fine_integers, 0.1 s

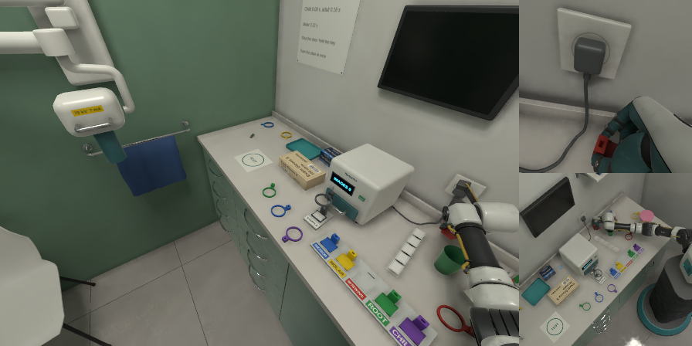R 501 -679 68, 36 15 -92, 25 -97 -6, 10, tips 15 30 124, 15 64 126, 7 45 63, -10 43 56, -22 42 51. Base. Camera 76 -10 669, 77 -2 -64, -3 -100 0
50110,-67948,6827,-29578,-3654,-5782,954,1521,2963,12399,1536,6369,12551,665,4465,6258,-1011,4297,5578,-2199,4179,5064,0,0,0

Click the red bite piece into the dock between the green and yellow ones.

49464,-64472,7452,-29709,-1743,-4339,0,1620,4101,12098,1692,5258,12247,662,4464,6240,-1040,4249,5598,-2143,4140,5087,0,3,-2
